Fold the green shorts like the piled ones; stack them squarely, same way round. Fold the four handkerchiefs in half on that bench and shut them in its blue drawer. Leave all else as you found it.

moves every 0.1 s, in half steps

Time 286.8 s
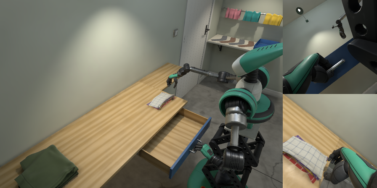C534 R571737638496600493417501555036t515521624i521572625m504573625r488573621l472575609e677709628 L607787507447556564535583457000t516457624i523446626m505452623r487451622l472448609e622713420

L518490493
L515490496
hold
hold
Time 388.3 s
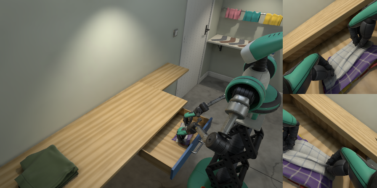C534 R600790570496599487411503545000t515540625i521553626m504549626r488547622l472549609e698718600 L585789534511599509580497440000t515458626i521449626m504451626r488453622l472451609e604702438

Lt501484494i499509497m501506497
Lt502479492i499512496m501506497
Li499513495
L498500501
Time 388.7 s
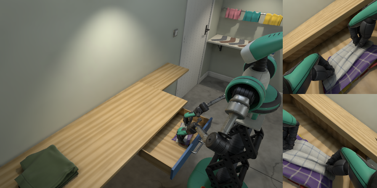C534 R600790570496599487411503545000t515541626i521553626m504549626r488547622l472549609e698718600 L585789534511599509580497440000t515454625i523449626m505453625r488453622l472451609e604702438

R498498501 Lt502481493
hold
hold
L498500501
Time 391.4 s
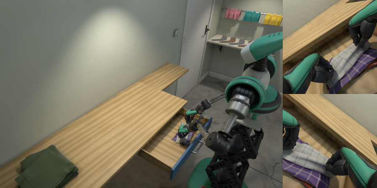C534 R602782568496599487411503545000t515541626i521553626m504549626r488547622l472549609e701718602 L587782533511599509580497440000t514457624i522448626m503450625r488449622l472447609e603699435

hold
Lt501496499i500503499
hold
Lt501496499
R503496497 L500496500t500502500i500498500m500496500r500496500l499496501
R505492496 L498492501499502498500t500512501i501489501m500489501r500489500l499491501
R508488494 L496488501497504497500t500518500i500483501m500484501r500484500l500484500
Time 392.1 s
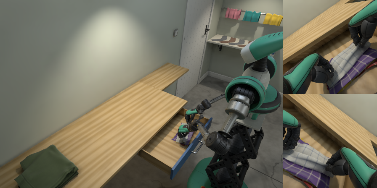C534 R602781567496599487411502545000t515541626i521553626m504549626r488547622l472549609e701717602 L587781533511599509580497440000t514460624i522445626m504446625r488445622l472443610e603698435

R509486492 L494486499496506495500t500516500i499484500m500487499r500489499
R512484490 L494484499496506495500i499492499m500491499r500492500l501491499
R514486489 L493484501496506495500t501503500i499498499r500496500
R517490486 L493486501495506494500
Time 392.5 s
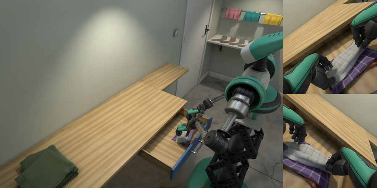C534 R605778565496599487411502545000t515541626i521553626m504549626r488547622l472549609e703718602 L586778533514599506577493436029t514475624i521431626m504432625r488432622l472429609e600696435

R518494488 L493486501494506492500l500499500
R520496486500500503500 L493488501494506492500
R519498485 L493490501494504492500
R519498485500500503500e511500501 L494490502494504492500
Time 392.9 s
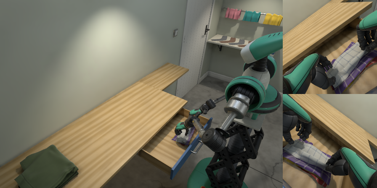C534 R608777563495599487411502545000t515541626i521553626m504549626r488547622l472549609e706718602 L584776533519598501574487434029t515476624i521431626m504431625r488431622l472429609e597694436

R515498487e508498504 L496492501495504494500
R512500490501500502500 L496494501496504495500
R509500492 L496498501497502497500
hold
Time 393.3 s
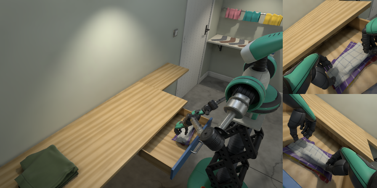C534 R611777560494599488411500545000t515541626i521553626m504549626r488547622l472549609e708718602 L584775533523597497571481433029t515475624i521431626m504431625r488431622l472429609e595693437

hold
hold
hold
L504500502
L507502505499502498500
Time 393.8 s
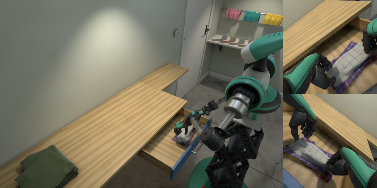C534 R611777560494599488411500545000t515541626i521553626m504549626r488547622l472549609e708718602 L584775533524597497571481433029t515475624i521431626m504431625r488431622l472429609e595693437

L509504508499504498500
L509506511499506498500
L512508511497508497500
L512510511497508497500
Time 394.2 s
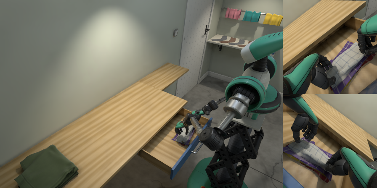C534 R611777560494599488411500545000t515541626i521553626m504549626r488547622l472549609e708718602 L586776535525597495568479430029t515475624i521431626m504431625r488431622l472429609e595695439

L512510511497508497500
L513512510497508497500
L512512508497508497500
L511514507499508498500
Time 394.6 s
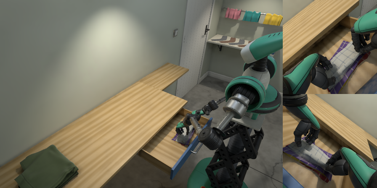C534 R611777560494599488411500545000t515541626i521553626m504549626r488547622l472549609e708718602 L589779537527596491563476426029t515475624i521431626m504431625r488431622l472429609e595697442

L509514505499508498500
L509516505497506500500
L508518504496504498500
L510520502
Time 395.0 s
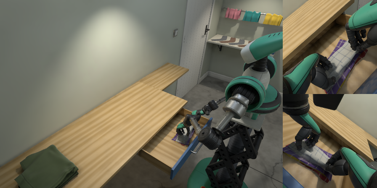C534 R611777560494599488411500545000t515541626i521553626m504549626r488547622l472549609e708718602 L591783538527595488560474424029t515475624i521431626m504431625r488431622l472429609e595699444

L508518501499504498500
L509516498499504498500
L509510495497502500500
L512508490497500500500
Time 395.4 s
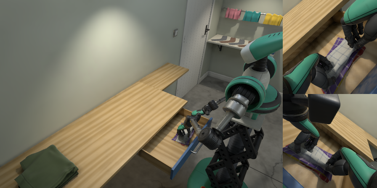C534 R611777560494599488411500545000t515541626i521553626m504549626r488547622l472549609e708718602 L592786537528595486558472424029t515475624i521431626m504431625r488431622l472429609e596701445

L513504487496500501500
L510502484496500501500
L504500483496498501500
L499500480498494501500
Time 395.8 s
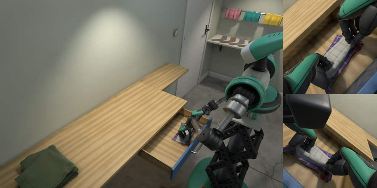C534 R611777560494599488411500545000t515541626i521553626m504549626r488547622l472549609e708718602 L594786534527595484559470425029t515475624i521431626m504431625r488431622l472429609e597700444

L495500481498494501500
L493500479498494501500
L492498484
L491498486500496500500
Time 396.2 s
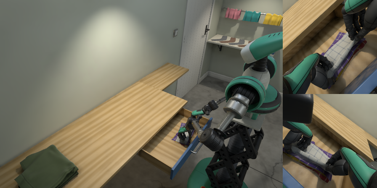C534 R611777560494599488411500545000t515541626i521553626m504549626r488547622l472549609e708718602 L593786530527595485562471427029t515475624i521431626m504431625r488431622l472429609e597699441

L494500489500496500500
L496500493
hold
hold
hold
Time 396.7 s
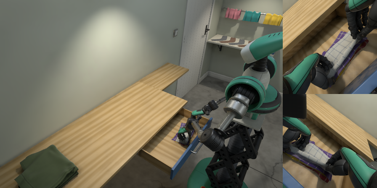C534 R611777560494599488411500545000t515541626i521553626m504549626r488547622l472549609e708718602 L592786529527595485563470428029t515475624i521431626m504431625r488431622l472429609e597698440

L498500501501498502500t500495500i500505500m500505500r500505500l500505500
L496502501504498505500
L497502503504500505500i500506500m500505500r500505500l500505500
L497502503504500505500t500496500i500506500m500505500r500505500l500505500e497496497
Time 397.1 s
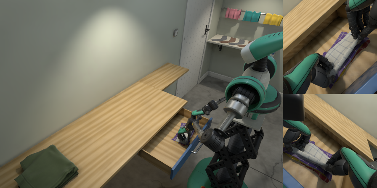C534 R611777560494599488411500545000t515541626i521553626m504549626r488547622l472549609e708718602 L591786529525596487564473428020t515471624i521436626m504436625r488436622l472433609e597698439

L498502504507500505500i500506500m500505500r500505500l500505500
L497500503507498505500t500496500i500506500m500505500r500505500l500505500
L497500503504498505500t500496500i500506500m500505500r500505500l500505500
L497500503504500505500t500496500i500506500m500505500r500505500l500505500
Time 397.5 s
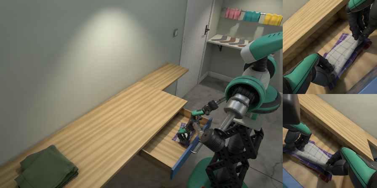C534 R611777560494599488411500545000t515541626i521553626m504549626r488547622l472549609e708718602 L590787530522597491566478428008t515466624i521444626m504443625r488443622l472441609e598698439

L500500503504500505500t500496500i500506499m500505500r500505500l500505500
L500500503505500503500t500496500i500507499m500505500r500505500l500505500
L500500503t500496500i500506499m500505500r500505500l500505500
L498500501501500502500t500496500m500505500r500505500l500505500
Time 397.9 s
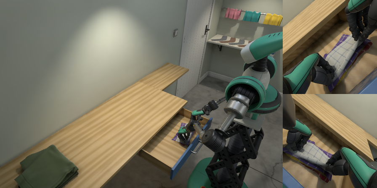C534 R611777560494599488411500545000t515541626i521553626m504549626r488547622l472549609e708718602 L590787531520598494566482427000t515462625i521451625m504449625r488449622l472447609e598698438

Lt500495500m500505500r500505500l501505500
Lt500494500
Lt500493500
Lt500492499
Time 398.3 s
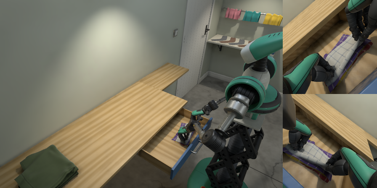C534 R611777560494599488411500545000t515541626i521553626m504549626r488547622l472549609e708718602 L590787531520598494566482427000t514460626i522450625m503452626r488453622l473451609e598698438

Lt501494498i499504499m501502499
Lt502486495i499508497m501504498
Lt502480492i498512495m501506497
Lt502479492i498513495
hold
